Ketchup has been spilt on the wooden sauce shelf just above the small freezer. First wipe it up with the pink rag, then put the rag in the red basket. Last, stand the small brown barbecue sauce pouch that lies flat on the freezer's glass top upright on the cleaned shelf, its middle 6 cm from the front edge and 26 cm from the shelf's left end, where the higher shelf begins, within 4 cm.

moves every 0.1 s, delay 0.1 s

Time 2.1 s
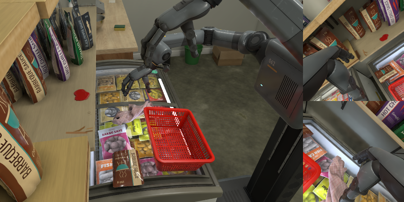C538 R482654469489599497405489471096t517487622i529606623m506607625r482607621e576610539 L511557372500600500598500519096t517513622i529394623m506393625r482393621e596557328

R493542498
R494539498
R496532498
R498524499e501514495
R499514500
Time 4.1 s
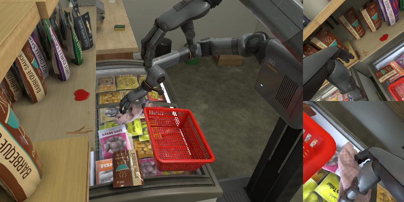C538 R477681468489599497405488470096t517487622i529606623m506607625r482607621e574623533 L511557372500600500598500519096t517513622i529394623m506393625r482393621e596557328

R500506500
R500506500
R499505500
R499505500
R501500500
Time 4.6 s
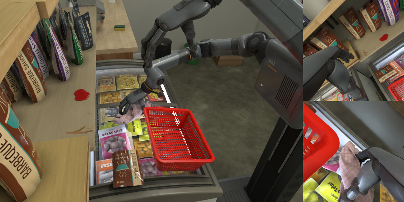C538 R477684468489599496405488470096t517486622i529606623m506607625r482607621e574625532 L512556372500600500598500519096t517513622i529394623m506393625r482393621e596557328

hold
hold
hold
hold
Rt500501500
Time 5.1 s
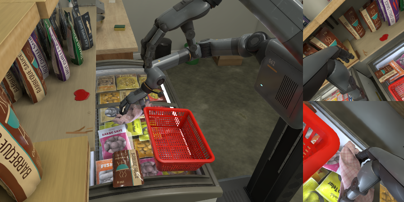C538 R477684468489599497405488470096t517486622i529606623m506607625r482607621e574624532 L511557372500600500598500519096t517513622i529394623m506393625r482393621e596557328

hold
Rt502511502m500489501r501493501
Rt503521503i499491503m500483502r502484503
Rt505535503i498484504m500483501r502484503
Rt504533503i498484504m500485501r502484501
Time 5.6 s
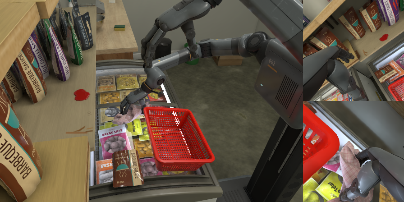C538 R477683468489599497405488470085t518497624i529602625m506595626r483597623e574624532 L512556372500600500598500519096t517513622i529394623m506393625r482393621e596557328

Rt504528501i498483503m500487500r501484500
R499504501t503524498i498483501m500488500r501484499
Rt502517498i498483501m500488500r501484498
Ri498483499m500488499r501485497
Ri498483498m500488499r501486497
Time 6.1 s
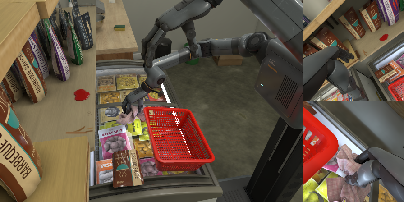C538 R477683468489599496405488470026t523534624i526577629m506576626r485572622e574624532 L512557372500600500598500519096t517513622i529394623m506393625r482393621e596557328

Ri499486498m500488498r501488498
R500504501500500500500i499487497m500488498r501489498
Ri499490497m500489497r501489498
Rm500489497r501492498
Ri499493497m500491497
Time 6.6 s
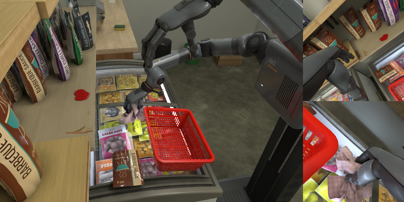C538 R477683468488599496405488470006t523536624i525559626m506559624r487554619e574624532 L512556372500600500598500519096t517513622i529394623m506393625r482393621e596557328

Ri499493497
Rt493501499i500498499m500501502r500502503
Rm500499502r500501503
Rt494502499m500498502r500500502
Ri500499500m500495500r500496500
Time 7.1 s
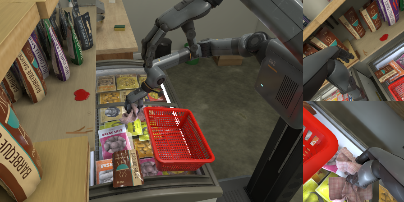C538 R477683468488599496405488470005t519535624i524557625m506555625r487553621e574624532 L512556372500600500598500519096t517513622i529394623m506393625r482393621e596557328

Rm500494500r500495500
Rm500496500
Rt500517494i499491496m500495497r500499500
Rt502531487i499483493m500491495
R500502501t504540480i498478490m500488493
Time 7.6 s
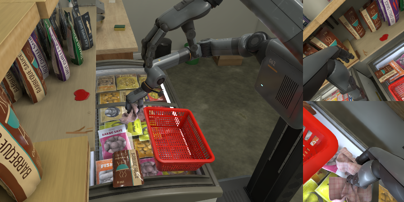C538 R477683468488599496405487470003t518535624i524556624m506553625r487548621e574624532 L512556372500600500598500519096t517513622i529394623m506393625r482393621e596557328

R500493500
R501481500
R501466500r500499500
R502456499t505538480i498478490
R502450498500500501500
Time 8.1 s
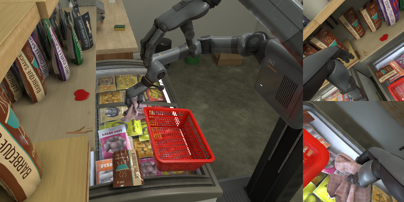C538 R477672468488599496405488470002t518537624i524556625m506554626r487549621e574621534 L511557372500600500598500519096t517513622i529394623m506393625r482393621e596557328

R501449497499500502500r500499500
R499449494498501504500t505539479i498478489
R499451491498501505500
R498451488497501507500e497490500
R497450485496502509500m500486492e495493497
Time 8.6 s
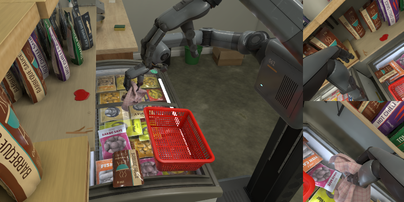C538 R477644465481598494406480472002t518537624i524555625m506554626r487548621e573610537 L511557372500600500598500519096t517513622i529394623m506393625r482393621e596557328

R496452483496502510500
R496452482496502511500
R496453481496502511500
R495453481495502511500
R495454481495502512500
